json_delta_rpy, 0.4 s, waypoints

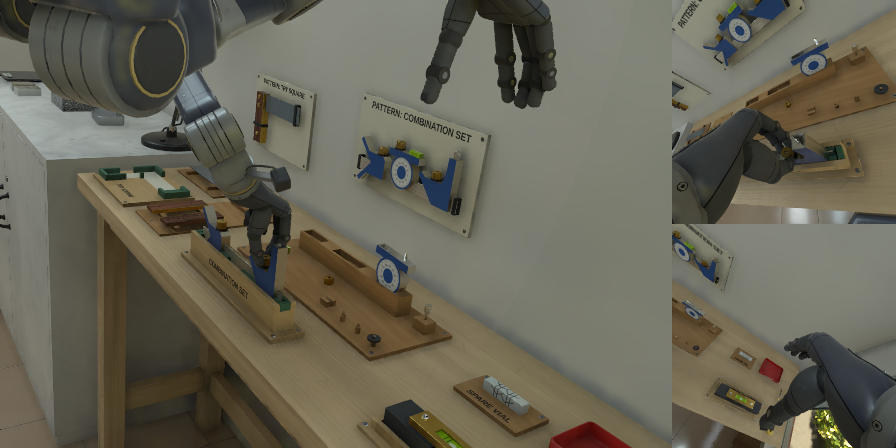R 411 -322 442, 0 0 -100, 100 0 0, 96, tips 15 -12 123, 21 106 124, 4 106 125, -13 107 122, -28 104 102. L 412 60 99, 0 0 -100, -94 -34 0, 10, tips 15 -34 124, 23 -60 125, 6 -59 125, -10 -40 60, -21 -40 54. Base. Camera -96 -798 534, 56 75 -34, 82 -56 12

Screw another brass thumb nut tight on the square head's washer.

{"right": {"position": {"x": 0.1, "y": 0.7, "z": 0.0}, "rotation": {"roll": -0.1, "pitch": 0.0, "yaw": 0.0}}, "left": {"position": {"x": -0.7, "y": 2.4, "z": -0.3}, "rotation": {"roll": -0.2, "pitch": -0.3, "yaw": -50.0}, "grip": 0.00, "thumb": {"thumb_x": 0.1, "thumb_y": -9.0, "thumb_z": -3.0}, "index": {"index_x": 0.0, "index_y": 4.9, "index_z": -2.0}, "middle": {"middle_x": 0.0, "middle_y": 4.0, "middle_z": -2.0}, "ring": {"ring_x": -0.1, "ring_y": -0.1, "ring_z": -2.1}, "little": {"little_x": -0.2, "little_y": -1.6, "little_z": -3.2}}, "base": {"forward": -0.3, "left": -0.3, "turn_left": 0.0}}
